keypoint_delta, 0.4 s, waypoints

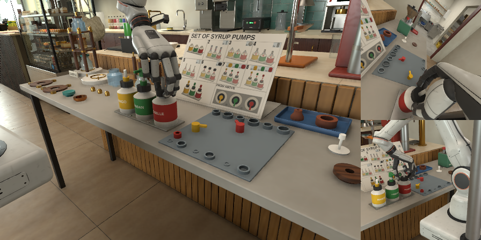R -64 217 729, -1 100 0, 54 1 -84, 53, tips 21 30 176, 34 104 178, 9 104 178, -14 57 90, -31 56 82. Base. Camera 338, -2 41 91, 100 4 0

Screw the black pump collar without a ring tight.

R498499499474501451530500550t499500500i500499500m500500500r500500503l501499502 B500500500
